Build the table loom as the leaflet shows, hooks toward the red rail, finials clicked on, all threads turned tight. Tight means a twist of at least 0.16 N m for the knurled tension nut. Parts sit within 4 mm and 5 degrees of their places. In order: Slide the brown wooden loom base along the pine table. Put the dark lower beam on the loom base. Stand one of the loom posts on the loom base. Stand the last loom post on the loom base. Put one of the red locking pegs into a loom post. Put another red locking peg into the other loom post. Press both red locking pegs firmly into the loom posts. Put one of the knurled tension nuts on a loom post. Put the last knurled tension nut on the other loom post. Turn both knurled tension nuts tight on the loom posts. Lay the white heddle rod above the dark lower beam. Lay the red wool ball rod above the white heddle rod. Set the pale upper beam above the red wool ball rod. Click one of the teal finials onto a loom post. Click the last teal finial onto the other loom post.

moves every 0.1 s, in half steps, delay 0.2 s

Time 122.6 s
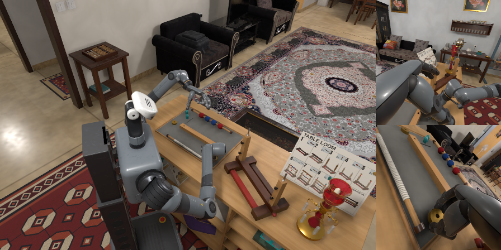C542 R549797505501600500517500598031t518523623i526571624m506570624r486543556e525765395 L517719528502571430402514511089t517505624i528402625m506397624r487460567e425749550

R507432444508508510500 L452570567524486508500t500489500i499512500m500512500
R510438424512510515500 L454570566524486508500t500493500i500505500m500512500
R512440417513510517500 L454568566524484508500i500505500m500505500
R511440415511510517500 L454568566526484507500m500505500
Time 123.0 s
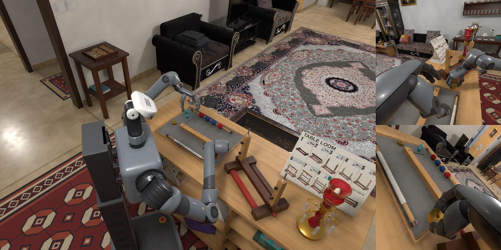C542 R550782494494600506523496597030t518523623i526571624m506570624r486543556e526765385 L506734544506583444400508501058t517490624i527416625m506413624r487460567e413753544

R511440415511512517500 L453570569526484507500t500497500m500499500r500500499
R509440416513512517500 L454570566524484508500t500499500m500502500r500501500
R511440415513510517500 L454570566524486508500t500498500i500502500r500500499
R511442415511510517500 L454570566526486507500t500501500i500500501m500502500r500500501
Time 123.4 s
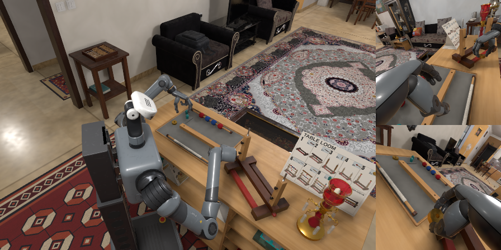C542 R552768476483597517533489594030t518523623i526571624m506570624r486543556e523767371 L496749559507592461401503490053t517487624i527418625m506416624r487460566e404755537

R511442415510510516500 L455570568526484507500i500499500
R511440415510510516500 L457570567524484508500i500499500
R511440415511512517500 L456572565524484508500
R511442415513512517500t502526492 L456572565526484507500
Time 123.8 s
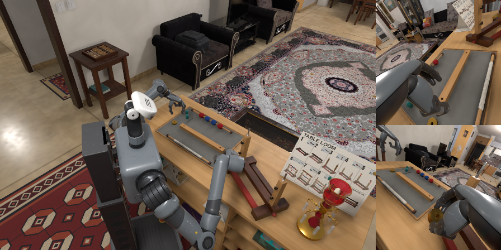C542 R554755458474593527541485590030t518523623i526571624m506570624r486543556e519767359 L486765575505598479402500479053t517488624i527418625m506418624r487460567e397757531

R509442416513510517500e487500475 L461574561524484508500r500500499
R509442416511510517500e491498482 L469574556520488508500
R512442417511510519500 L489576540514492503500
R512442417513510517500 L506572523509496501500
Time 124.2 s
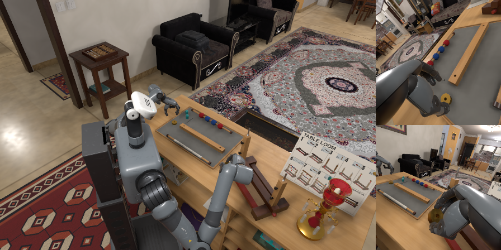C542 R556741440466586538551482584031t517523623i526571624m506570624r486543556e514767353 L477780589500600496405499468053t517488624i527418625m506418624r487460567e393759525

R511442415513512517500 L508544510504498500500
R511442413511512517500 L505514502
R511440413511510517500
R509440416513510517500
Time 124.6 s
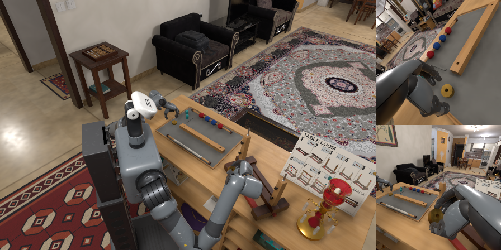C542 R558728422460577549561482577031t517523623i526571624m506570624r486543556e513766348 L477790593500600500406500466053t517488624i527418625m506418624r487460566e394761524

R510442417513510517500e503468461
R510448424513510517500e501464457
R506468453
R503490484
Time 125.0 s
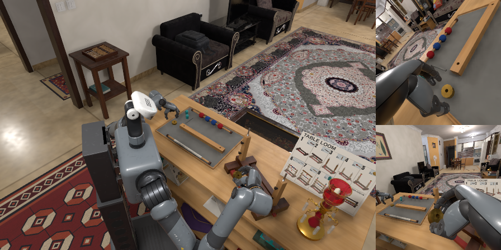C542 R560714404456567560569482570031t516523623i526571624m506570624r486543556e512761341 L478790593500600500406500466053t517488624i527418625m506418624r487460566e394761523

hold
hold
hold
hold
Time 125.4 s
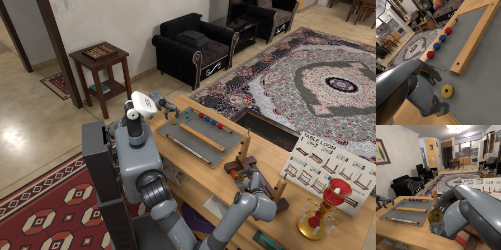C542 R560713402456566560569483570031t516523623i526571624m506570624r486543556e513760340 L478790593500600500406500466053t517488624i527418625m506418624r487460566e394761523

R499502498 L499502498
R497502499
hold
hold
hold
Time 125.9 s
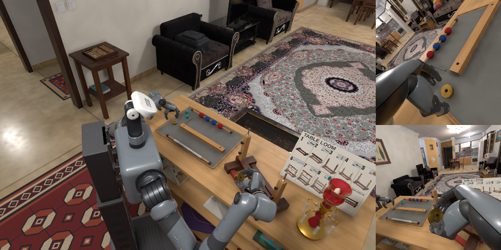C542 R560713402456566560569483570031t516523623i526571624m506570624r486543556e512760340 L477790592500600500406500466053t517488624i527418625m506418624r487460566e394761523

L512522504
L522540509
L522544509
L517540506t500497500i500503500m500503500
